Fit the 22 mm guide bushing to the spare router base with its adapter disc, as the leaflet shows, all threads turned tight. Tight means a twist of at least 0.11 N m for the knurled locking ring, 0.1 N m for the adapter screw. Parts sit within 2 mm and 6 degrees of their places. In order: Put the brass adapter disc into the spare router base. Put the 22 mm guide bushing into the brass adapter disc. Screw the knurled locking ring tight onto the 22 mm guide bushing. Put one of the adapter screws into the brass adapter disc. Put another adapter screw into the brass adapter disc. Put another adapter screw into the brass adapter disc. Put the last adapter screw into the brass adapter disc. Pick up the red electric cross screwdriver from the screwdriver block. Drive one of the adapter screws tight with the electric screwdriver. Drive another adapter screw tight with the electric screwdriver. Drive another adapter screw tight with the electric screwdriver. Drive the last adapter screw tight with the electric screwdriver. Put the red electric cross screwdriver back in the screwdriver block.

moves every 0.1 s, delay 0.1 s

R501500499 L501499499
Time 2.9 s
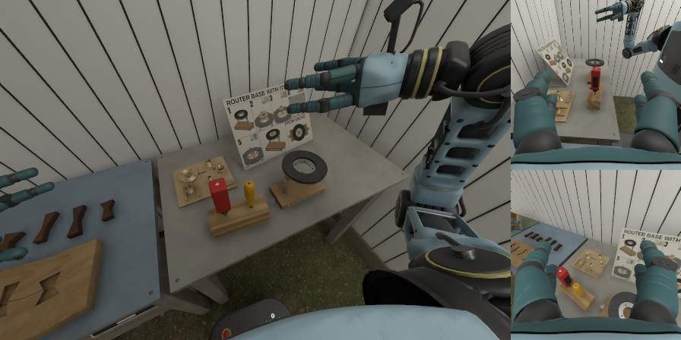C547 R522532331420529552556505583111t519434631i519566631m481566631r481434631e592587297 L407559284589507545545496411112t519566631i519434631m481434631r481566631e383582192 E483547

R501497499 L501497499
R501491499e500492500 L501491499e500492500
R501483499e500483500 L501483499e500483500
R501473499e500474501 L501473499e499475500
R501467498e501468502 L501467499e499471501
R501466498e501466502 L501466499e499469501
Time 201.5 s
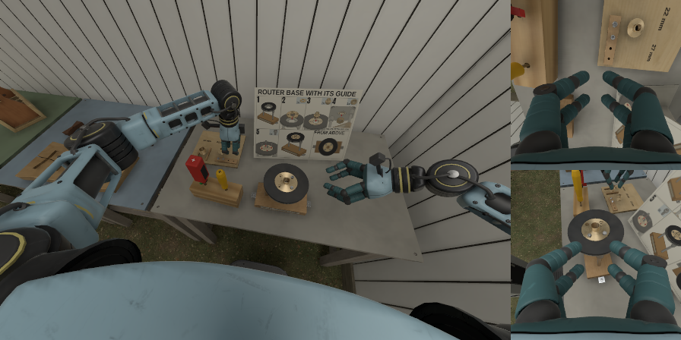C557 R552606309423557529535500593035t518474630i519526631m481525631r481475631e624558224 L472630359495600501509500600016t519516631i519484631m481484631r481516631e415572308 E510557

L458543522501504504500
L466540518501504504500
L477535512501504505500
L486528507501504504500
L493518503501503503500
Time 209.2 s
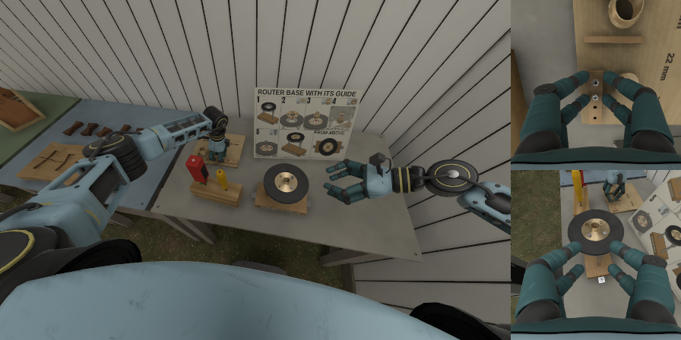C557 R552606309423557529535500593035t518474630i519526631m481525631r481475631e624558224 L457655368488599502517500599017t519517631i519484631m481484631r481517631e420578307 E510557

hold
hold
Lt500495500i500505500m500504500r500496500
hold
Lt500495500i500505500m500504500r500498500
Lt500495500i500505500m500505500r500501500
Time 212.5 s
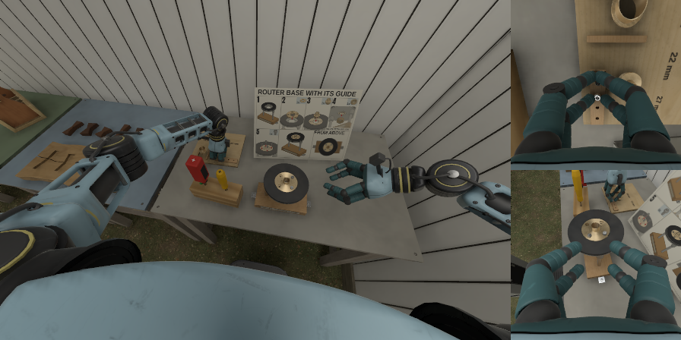C557 R552606309423557529535500593035t518474630i519526631m481525631r481475631e624558224 L457655368488599502517500599000t519506630i519493631m481491631r481514630e420578307 E510557

Li500504498
hold
hold
hold
L499498499
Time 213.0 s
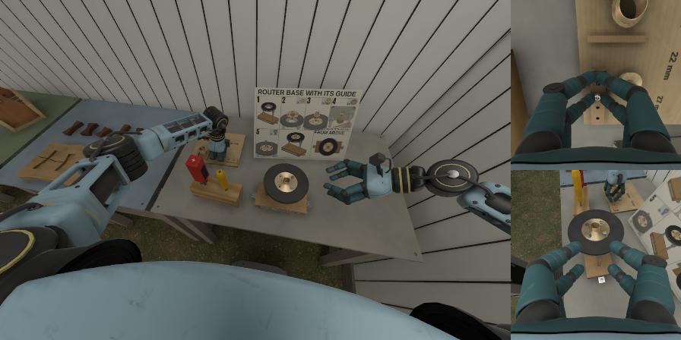C557 R552606309423557529535500593035t518474630i519526631m481525631r481475631e624558224 L457655368488599502517500599000t519506630i519494631m481492631r481514630e420578307 E510557

L499497499
L499496499
L499494499
L500492499t500498499
L500489498
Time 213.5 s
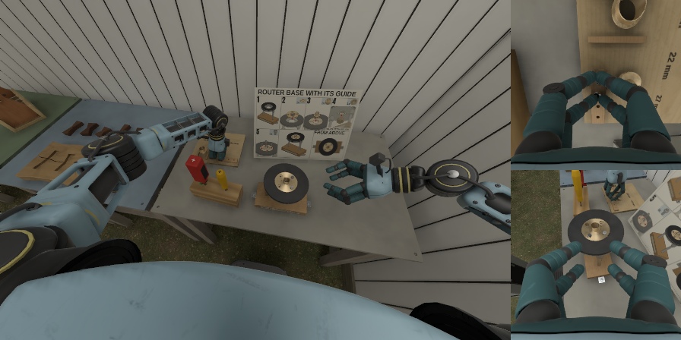C557 R552606309423557529535500593035t518474630i519526631m481525631r481475631e624558224 L457653368488599502517500599000t519506630i519494631m481496629r481511629e419578307 E510557

L502482497500499500500t500501501i500499501m500500502r500499502
L505474494500497500500
L512464487500496500500i500499500r500498501
L520458480500496500500r500496500
L528452472500496500500t500499500i500501500r500495500
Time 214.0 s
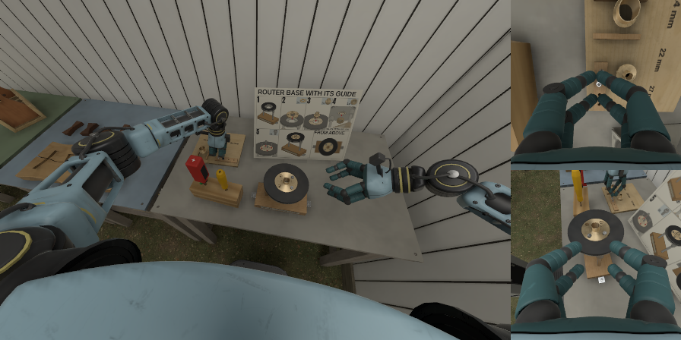C557 R552606309423557529535500594035t518474630i519526631m481525631r481475631e624558224 L460643365488599502513500599000t519508631i519492631m481495631r481510631e416574308 E510557

L533449468500495500500t500498500r500495500
L536448464499495500500t500500499i500501499m500503499r500498499
L537448463499495500500t500497498i500505497m500507497r500495497
L539451461499496500500r500495497
L541454460499496500500t500497499i500505498m500506497
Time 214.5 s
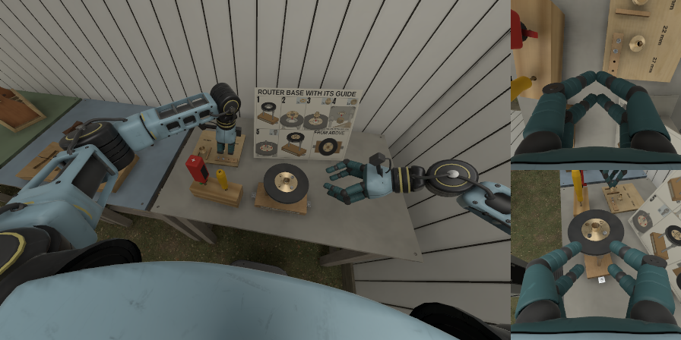C557 R552606309423557529535500594035t518474630i519526631m481525631r481475631e624558224 L473623352488599502507499600000t519507630i519494630m481496631r481508631e416570309 E510557

L545461457499496500500e521483512
L548469454499495500500e526476514
L550480451499495500500e529478513
L552488449499495500500e535480512
L553496448499495500500m500505498e538490509
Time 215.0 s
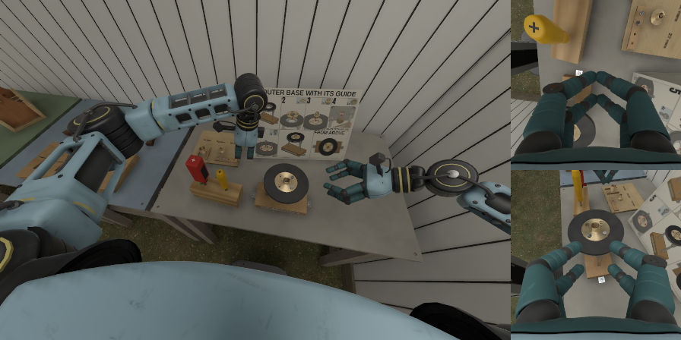C557 R551606309423557529535500594035t518474630i519526631m481525631r481475631e624558224 L492612335488599501501499600000t519507631i519494631m481496631r481508631e425563314 E510557

L552502449499495500500r500495498e543496507
L547508453499496500500m500504498
L540513460500496499500
L531516469500496499500i500504498r500496498
L521516477500496499500
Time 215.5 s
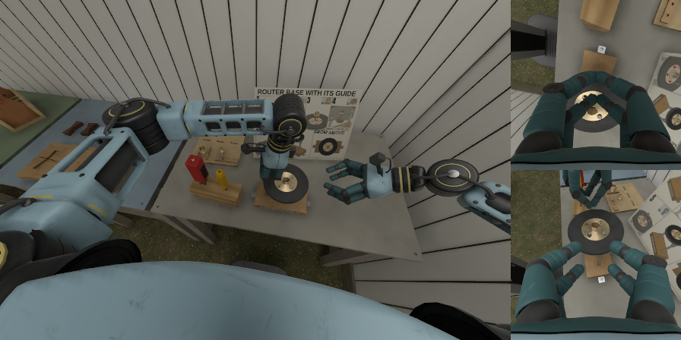C557 R551606309423557529535500593035t518474630i519526631m481525631r481475631e624558224 L510615318487599500495499600000t519507631i519494631m481496631r481508631e440563316 E510557

L512511486
hold
Lt500498499
L500501499500499500500
L499500499
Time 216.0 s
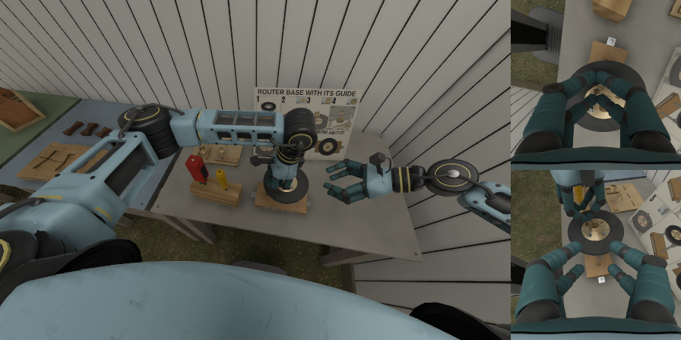C557 R551606309423557529535500593035t518474630i519526631m481525631r481475631e624558224 L513618315488599499493500600000t519507630i519494630m481496631r481508631e443564315 E510557

Li500503499
Lm500504498
L498498500500500499500m500503498r500496498
L492492506500502498500t500501500i500500499m500499499r500499499
L485486514500503497500t500507500i500493500m500492500r500505500
L473485527500504496500t500511500i500489500m500488500r500509500
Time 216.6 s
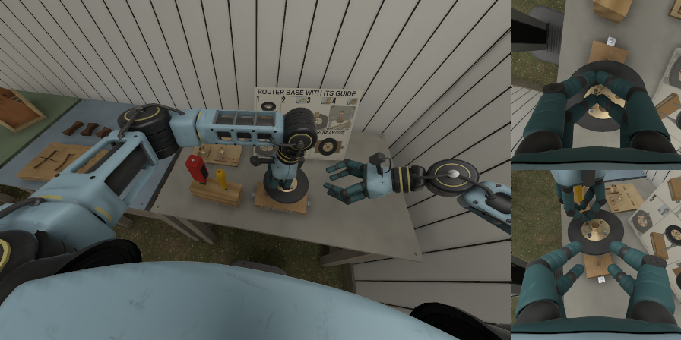C557 R551606309423557529535500593035t518474630i519526631m481525631r481475631e624558224 L512617315488599499493500600000t519507630i519493630m481494631r481509630e441564315 E510557

L462488538500505495500t500509501i500490501
L453494547500505495500i500494501
L449498551500505495500
L449504552500505495500
L449511551500505495500
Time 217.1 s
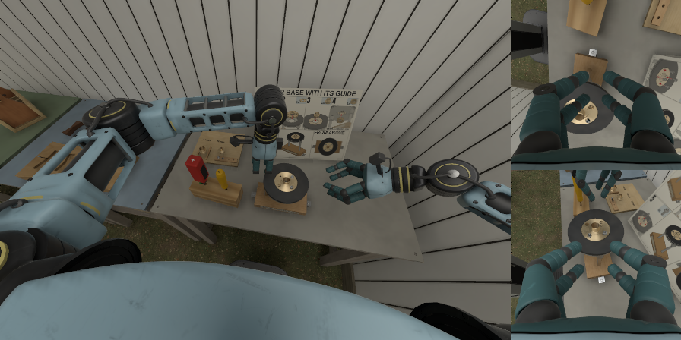C557 R551606309423557529535500593035t518474630i519526631m481525631r481475631e624558224 L498613331495600499499501600018t519517631i519483631m481483631r481517631e424562314 E510557

L451521550500505495500t500499500i500501500m500501501r500499501
L453530547500505495500m500501501
L456539544501505495500m500501500r500499500
L458545542501505496500
L460549539501505496500
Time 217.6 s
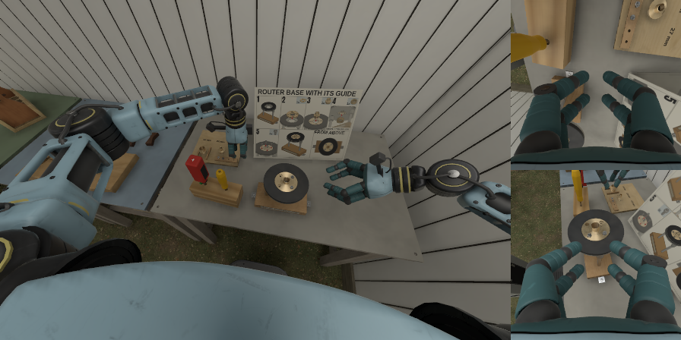C557 R552606309423557529536500593035t518474630i519526631m481525631r481475631e624558224 L480623351502600498506502600017t519516631i519484631m481484631r481516631e414565310 E510557

L463551537501505495500
L468550531501505495500
L474547525501505495500
L481540517501505495500
L488532510501504495500
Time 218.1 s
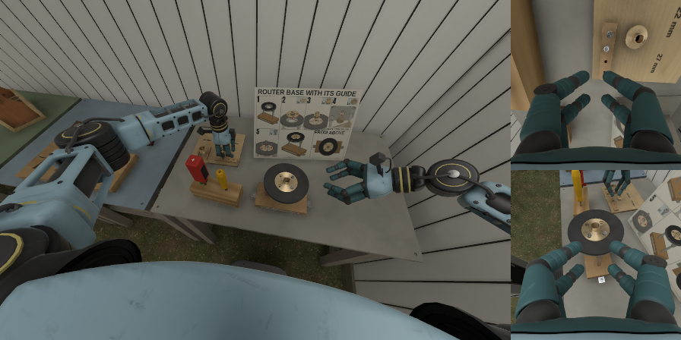C557 R552606309423557529536500593035t518474630i519526631m481525631r481475631e624558224 L467642364508600498513501599017t519516631i519484631m481484631r481516631e414572308 E510557

L494520505
hold
hold
L500501499
hold
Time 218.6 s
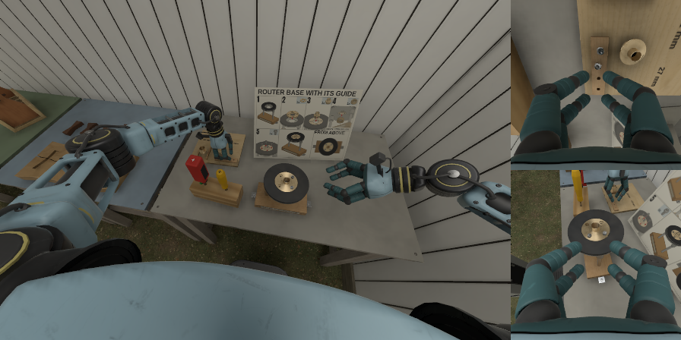C557 R552606309423557529535500593035t518474630i519526631m481525631r481475631e624558224 L465649366512599498516500599017t519516631i519484631m481484631r481516631e415574307 E510557

hold
hold
hold
L500499498
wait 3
L499505500
L499511502
L499515503
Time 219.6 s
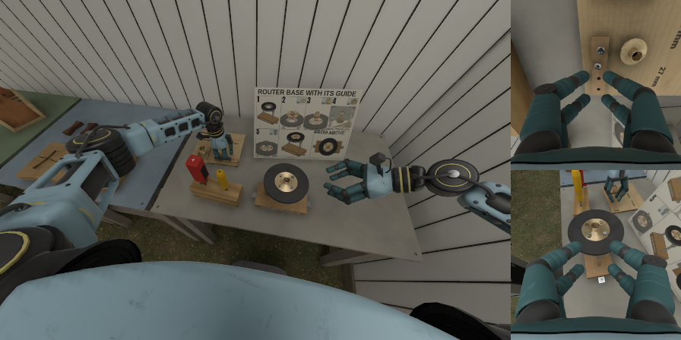C557 R552606309423557529535500593035t518474630i519526631m481525631r481475631e624558224 L465650366512599498516500599017t519516631i519484631m481484631r481516631e416574308 E510557

L499515503
L499513502
L499510500
L499506499500500500500
hold
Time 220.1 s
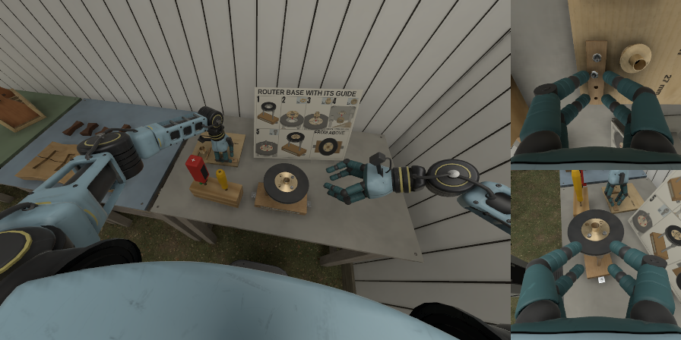C557 R552606309423557529535500593035t518474630i519526631m481525631r481475631e624558224 L465655367512599498516500599017t519516631i519484631m481484631r481516631e418576308 E510557

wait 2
L499499499
hold
L498499500
Lt500499499
L498500499
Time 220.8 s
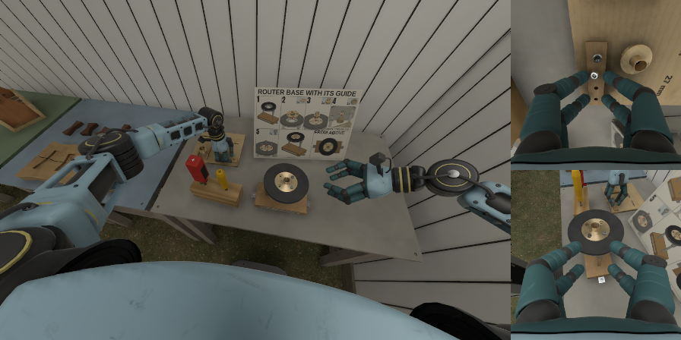C557 R552606309423557529535500593035t518474630i519526631m481525631r481475631e624558224 L465655368512599498516500599017t519516631i519484631m481484631r481516631e419576308 E510557

L499501499
Li500500499
hold
L499500499
hold
Lt500501501
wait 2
Lt500501500i500499500m500505500r500496500
hold
Li500499501m500505500r500496500
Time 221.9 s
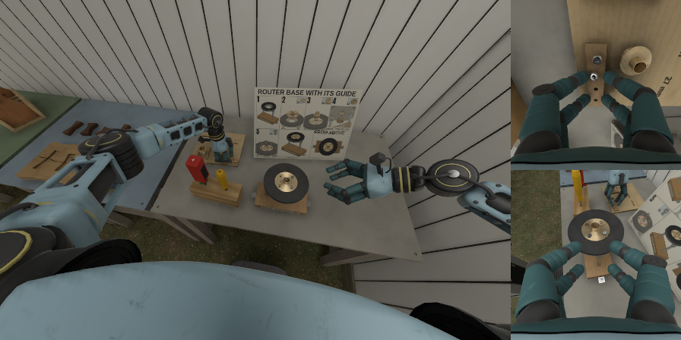C557 R552606309423557529535500593035t518474630i519526631m481525631r481475631e624558224 L465656368512599498516500599018t519517631i519483630m481487631r481514631e419576308 E510557

Lm500505500r500496500
Lm500505500r500496500
Li500499500m500501500r500496500
Lt500498499i500504499m500504498r500497499
Lt500496499i500506498m500506497r500495498
Lr500496498
hold
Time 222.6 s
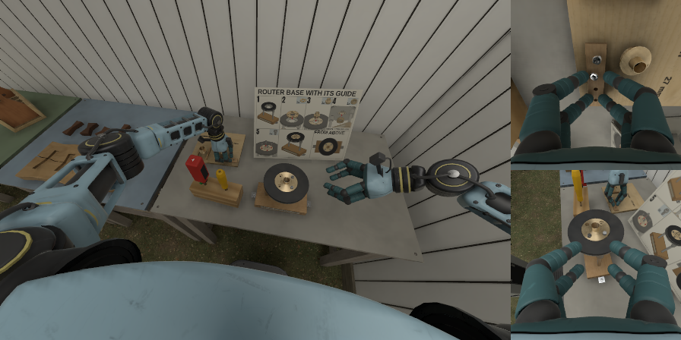C557 R552606309423557529535500593035t518474630i519526631m481525631r481475631e624558224 L465656368512599498516500599015t519516630i519485631m481489632r481511631e418576308 E510557

hold
Lm500504499r500497499
Li500502500
hold
L499499499t500498500
Li500502500
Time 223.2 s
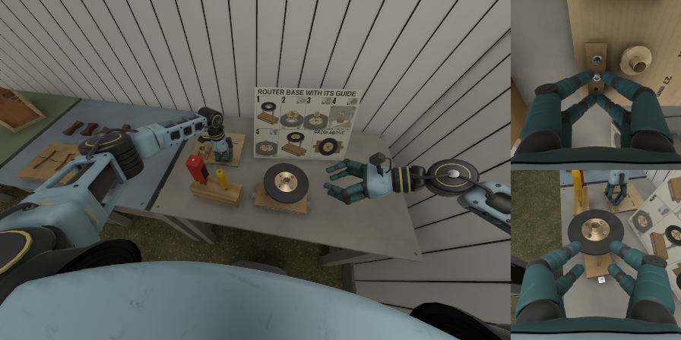C557 R552606309423557529535500593035t518474630i519526631m481525631r481475631e624558224 L465655368512599498516500599011t519514630i519487630m481494630r481508630e419576308 E510557

hold
Lm500503499r500497499
Lt500498499i500502499
hold
L500499499
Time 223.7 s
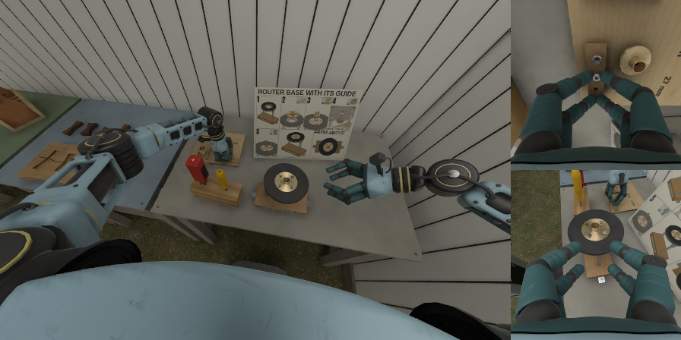C557 R552606309423557529535500593035t518474630i519526631m481525631r481475631e624558224 L465655368512599498516500599008t519513630i519488630m481494630r481508630e418576308 E510557

Lt500499500i500502500
hold
L499498499
Lm500503499
L500498499
hold
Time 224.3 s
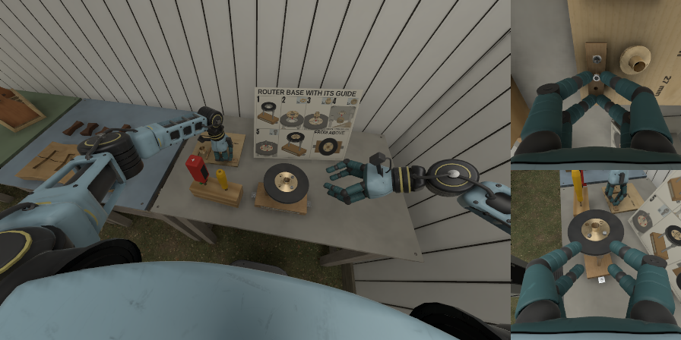C557 R552606309423557529535500593035t518474630i519526631m481525631r481475631e624558224 L465655368512599498516500599008t519513630i519488630m481494630r481508630e418576308 E510557

L501498498r500496499
hold
L500498499
L500498499m500504499
hold
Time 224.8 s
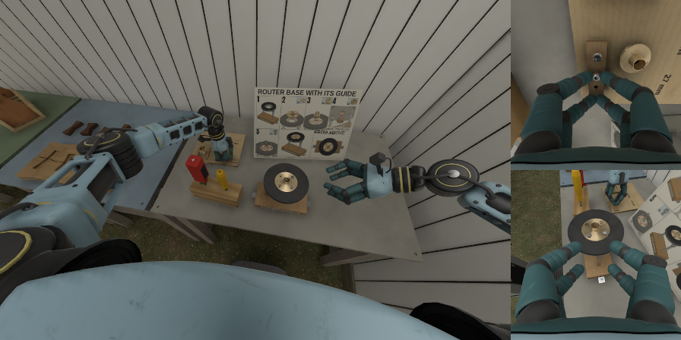C557 R552606309423557529535500593035t518474630i519526631m481525631r481475631e624558224 L465654368512599498516500599008t519513630i519488630m481494630r481507630e418576308 E510557

hold
Li500503499
hold
Lt500498500
hold
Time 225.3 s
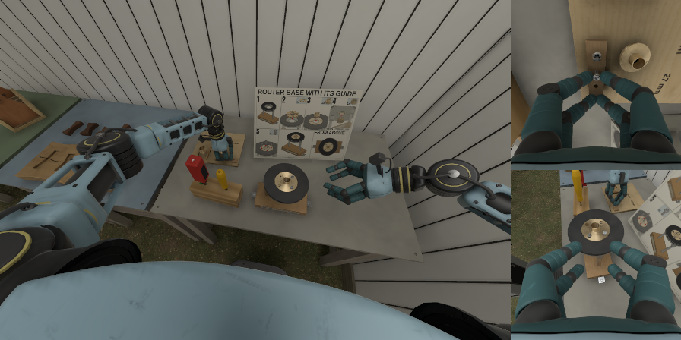C557 R552606309423557529535500593035t518474630i519526631m481525631r481475631e624558224 L465654368512599498516500599008t519513630i519489630m481495631r481508630e418576308 E510557

hold
L499499499m500504498r500496499
L499497499t500498499i500503499
L499495499
L500492499r500495498
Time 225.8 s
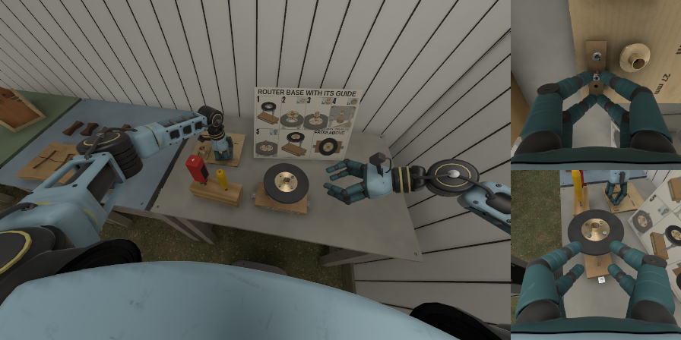C557 R552606309423557529535500593035t518474630i519526631m481525631r481475631e624558224 L465654368512599498516500599007t519512630i519489630m481495630r481508631e418576308 E510557

L500491499
L500487498500504500500
L501482497499512499500
L504476494499519499500
L509470489498524499500
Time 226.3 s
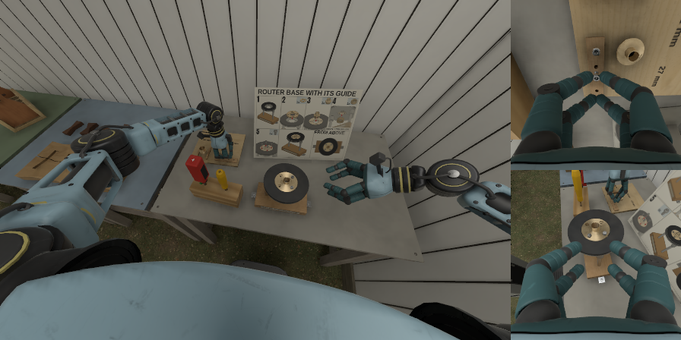C557 R552606309423557529535500593035t518474630i519526631m481525631r481475631e624558224 L466648367512599496525501597007t519512630i519489630m481495631r481507631e417574308 E510557

L514465484498525499500
L519463479498526499500
L522462475498526499500
L524462473498527499500
L524461472498527499500
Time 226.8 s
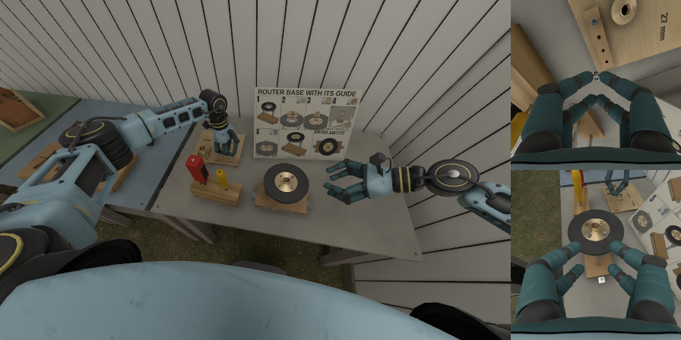C557 R552606309423557529535500594035t518474630i519526631m481525631r481475631e624558224 L473635359511599490557502582007t519512630i519489630m481495631r481507631e415569309 E510557

L524461472498526499500
L524462472498526499500
L525463471497526499500
L527465470497527499500
L529469468497527499500
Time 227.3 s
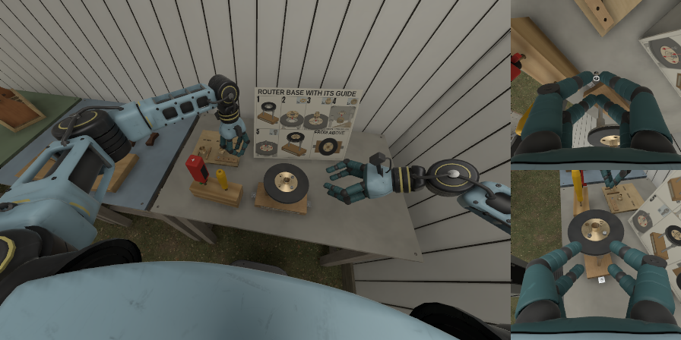C557 R552606309423557529535500594035t518474630i519526631m481525631r481475631e624558224 L483620348507599484582503557007t519512630i519489630m481495631r481507631e417564311 E510557

L530473466498526499500
L532479464498526499500
L533484462498526499500
L534490461498526499500
L534495460497526499500
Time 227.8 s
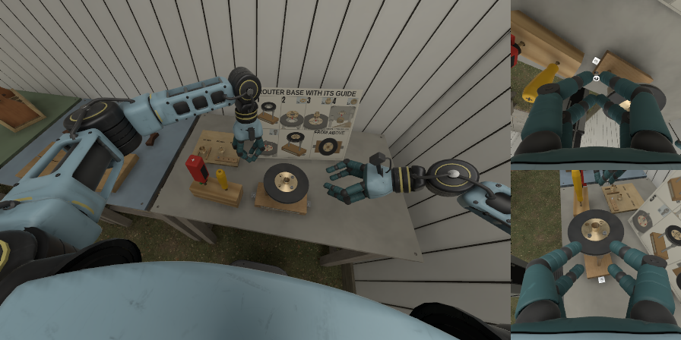C557 R551606309423557529535500594035t518474630i519526631m481525631r481475631e624558224 L495612335502598480597503525007t519512630i519489630m481495631r481507631e424562314 E510557

L534498460498526499500
L534502460498526499500
L535505460498526498500
L532509463498526498500
L528512467498526498500
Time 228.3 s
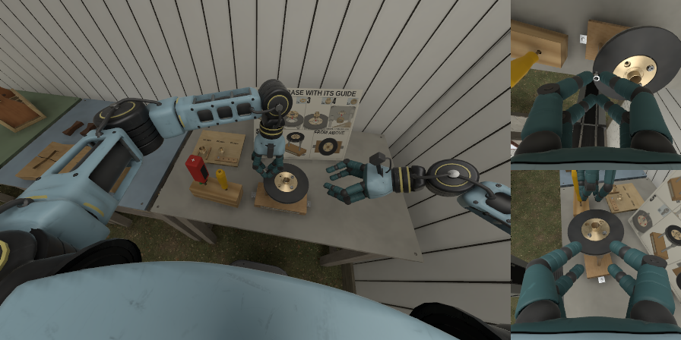C557 R551606309423557529535500593035t518474630i519526631m481525631r481475631e624558224 L509613320496598478599502489007t519512630i519489630m481495631r481507631e436563315 E510557

L522514474498526499500
L516514480498526499500
L511511487498522499500
hold
hold
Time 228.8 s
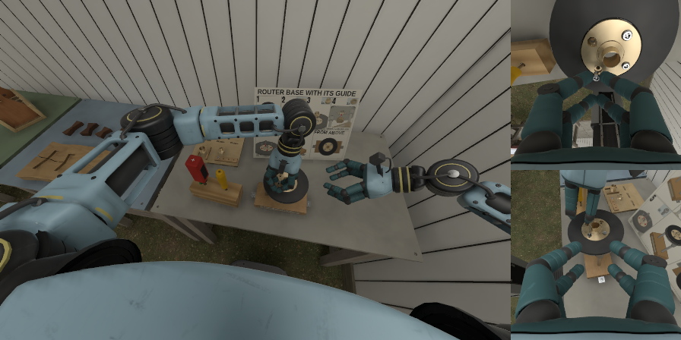C557 R551606309423557529535500593035t518474630i519526631m481525631r481475631e624558224 L516618312489597478591501459007t519512630i519489630m481495631r481507631e445565315 E510557

L499500498
hold
hold
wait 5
L497502499502501499500
L497504499504501497500
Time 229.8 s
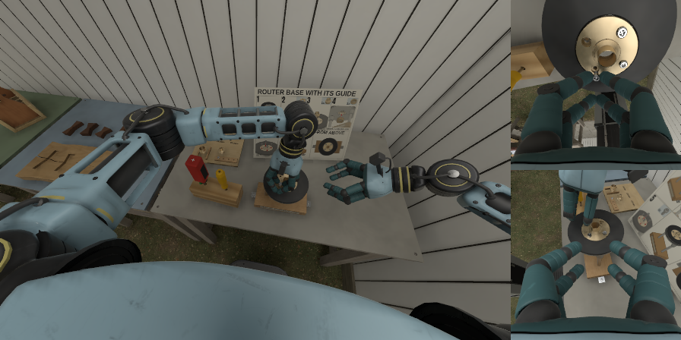C557 R551606309423557529535500593035t518474630i519526631m481525631r481475631e624558224 L516618312489597478590500457007t519512630i519489630m481495631r481507631e445565315 E510557

L496505499506501497500
L496505499506500497500
L497504498505500498500
L498504498
L499502499501500499500
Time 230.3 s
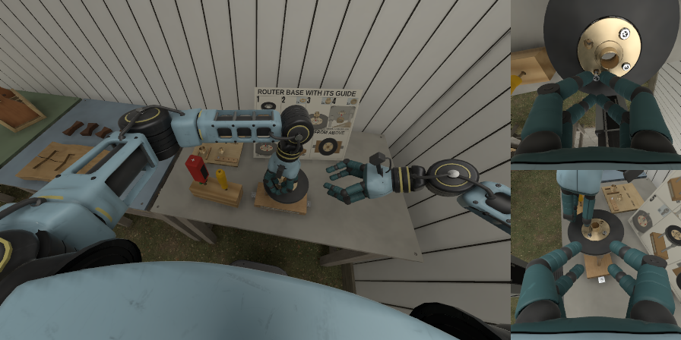C557 R551606309423557529535500594035t518474630i519526631m481525631r481475631e624558224 L515620312493599485590500457007t519512630i519489630m481495631r481507631e443566315 E510557

hold
hold
hold
Lt500499500m500503499r500497499
Li500501500m500501500r500499500
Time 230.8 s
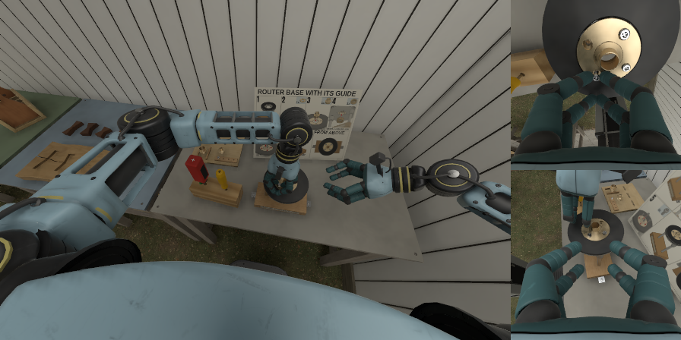C557 R551606309423557529535500593035t518474630i519526631m481525631r481475631e624558224 L515620312493599485590500457007t519512630i519489630m481494631r481507631e442566315 E510557

Lt500501500i500499500m500499500r500501500
Lt500503500i500496500m500497500r500503500
Lt500504500i500496500m500496500r500504500
Lt500503500m500494500r500506500
Lt500501500m500492500r500506500
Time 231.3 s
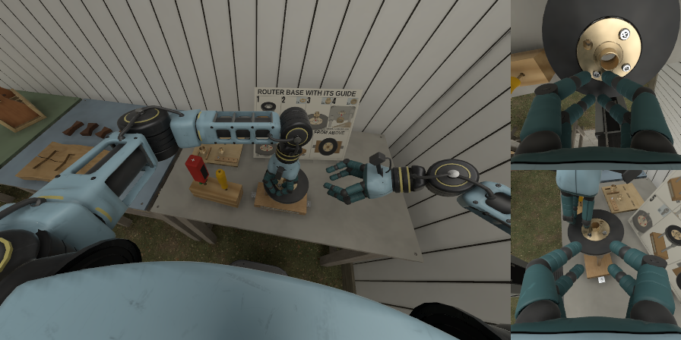C557 R551606309423557529535500593035t518474630i519526631m481525631r481475631e624558224 L515620312493599485590500457015t519516631i519485630m481490631r481511631e442566315 E510557

hold
hold
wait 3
L498498499
L498495499
L498490500500501500500
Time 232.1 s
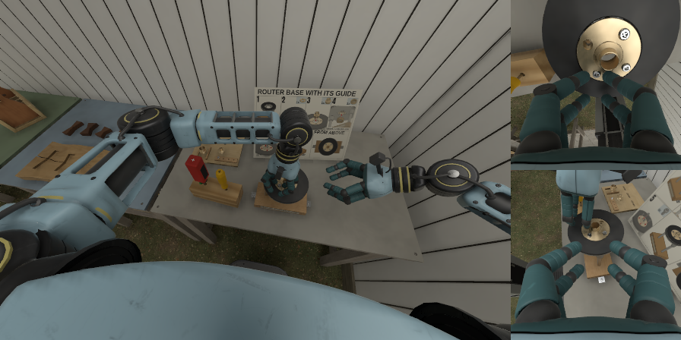C557 R551606309423557529535500593035t518474630i519526631m481525631r481475631e624558224 L515620312493599485590500457015t519516631i519485630m481484631r481516631e442566315 E510557

L495482502500507500500
L490476507500513500500
L477476518501518499500
L465481529501520499500
L454488539501521499500
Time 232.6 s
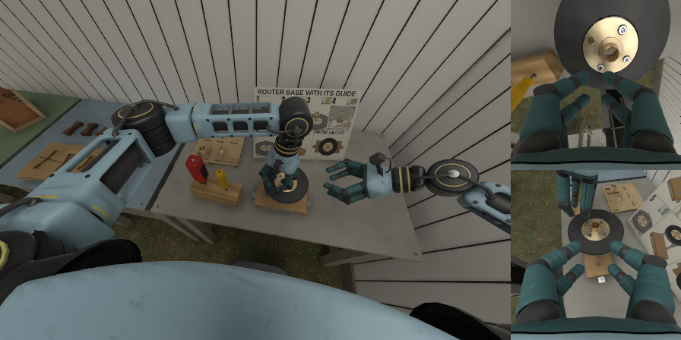C557 R551606309423557529535500593035t518474630i519526631m481525631r481475631e623558224 L511613315492599487584500445015t519516631i519485630m481484631r481516631e438561316 E510557

L449494543500521500500
L447498545500521500500
L447501545500521500500
L447505545501522500500
L448511544501522500500
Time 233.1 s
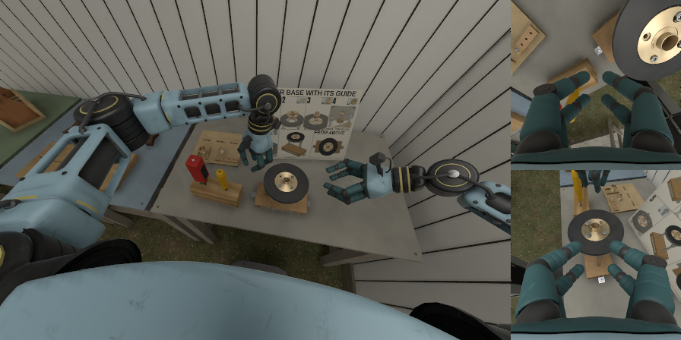C557 R552606309423557529535500593035t518474630i519526631m481525631r481475631e624558224 L492611332489599489565499424015t519516631i519485630m481484631r481516631e424559314 E510557

L449518543501522500500
L450525541501521500500
L453532540501521499500
L455537538501522499500
L456540537501522499500
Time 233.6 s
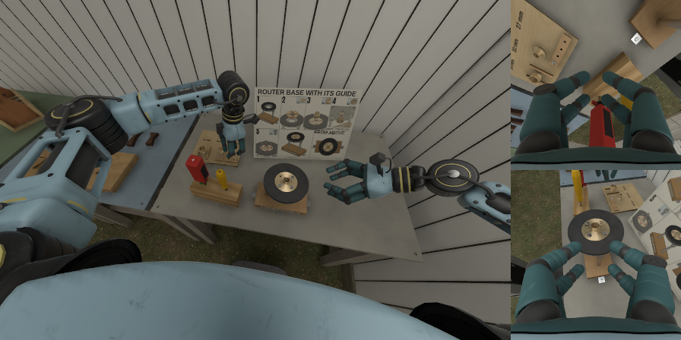C557 R552606309423557529536500593035t518474630i519526631m481525631r481475631e624558224 L473620350488599493540499409015t519516631i519485630m481484631r481516631e415560311 E510557

L457541536501522500500
L457542535501522500500
L460544533501522500500
L465543529502522499500
L472542523502521499500
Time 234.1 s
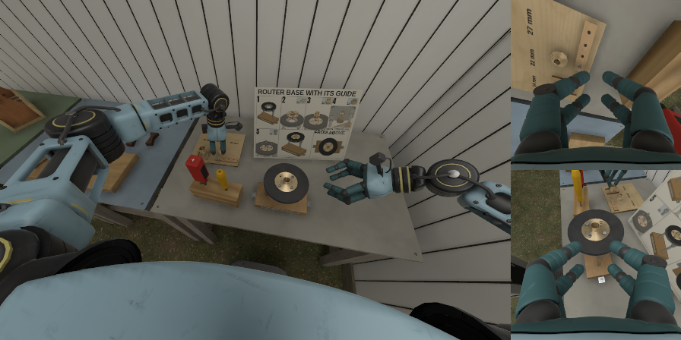C557 R552606309423557529536500593035t518474630i519526631m481525631r481475631e624558224 L457636364487599497512498401015t519516631i519485630m481484631r481516631e414565310 E510557

L481536516502521499500
L488529509501520499500
L494518505501515500500
L497510501501509500500
hold
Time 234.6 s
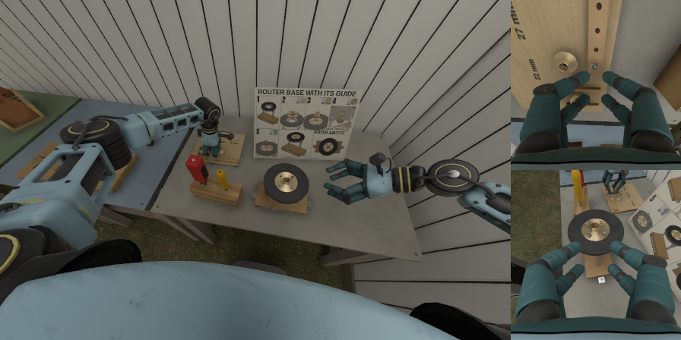C557 R552606309423557529535500593035t518474630i519526631m481525631r481475631e624558224 L451649370488599501487499401015t519516631i519485630m481484631r481516631e416569309 E510557

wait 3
L500499499
hold
L501499499
hold
hold
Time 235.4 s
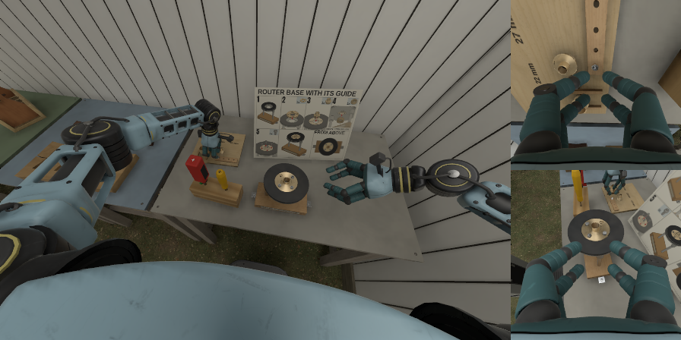C557 R552606309423557529535500593035t518474630i519526631m481525631r481475631e624558224 L451649370488599502485500401015t519516631i519485630m481484631r481516631e416569309 E510557

L500499499
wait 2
L499505499
L499511499
L499515500
L499515500
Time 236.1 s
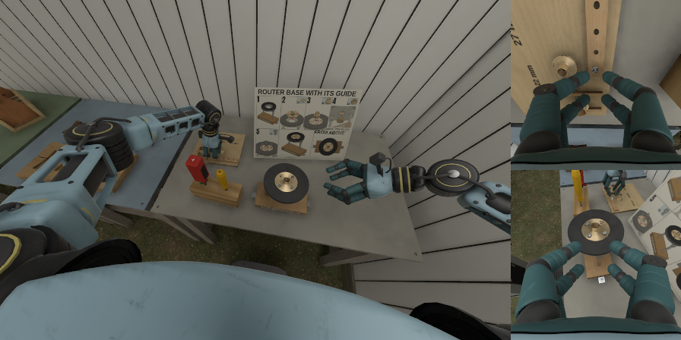C557 R552606309423557529535500593035t518474630i519526631m481525631r481475631e624558224 L451652370488599502485500401015t519516631i519485630m481484631r481516631e417570309 E510557

L499513500500501499500
L499510499
hold
hold
hold
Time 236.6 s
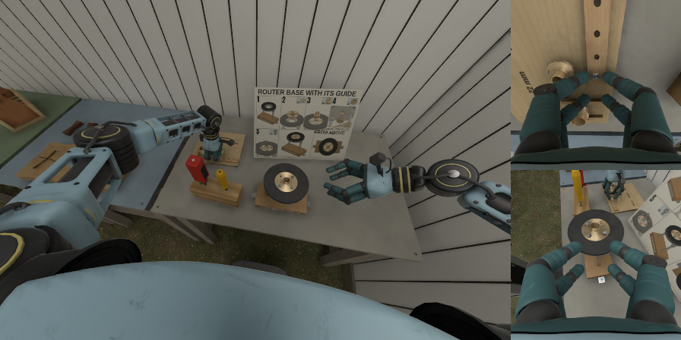C557 R552606309423557529535500593035t518474630i519526631m481525631r481475631e624558224 L451655370488599502484500401015t519516631i519485630m481484631r481516631e418572309 E510557

hold
Li500499501
Lt500501501
L499501499
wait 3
Lt500499500m500505500r500495500
hold
hold
Lm500505500r500495500
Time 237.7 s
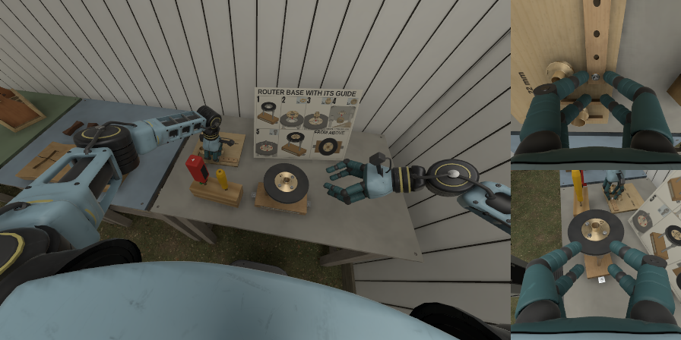C557 R552606309423557529535500593035t518474630i519526631m481525631r481475631e624558224 L451656370489599502484500401018t519517632i519483631m481488631r481512631e418572309 E510557

Lm500505500r500495500
Lr500495500
Lm500505500r500495500
Lt500497499i500504499m500502499r500498499
Lt500495498i500506498m500504498r500496498
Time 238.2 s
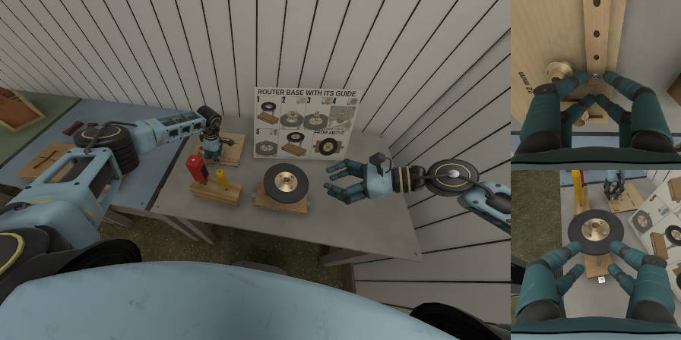C557 R552606309423557529535500593035t518474630i519526631m481525631r481475631e624558224 L451656370489599502484500401014t519515631i519485631m481493631r481506631e418572309 E510557

hold
Lr500497498
hold
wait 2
L499500499
hold
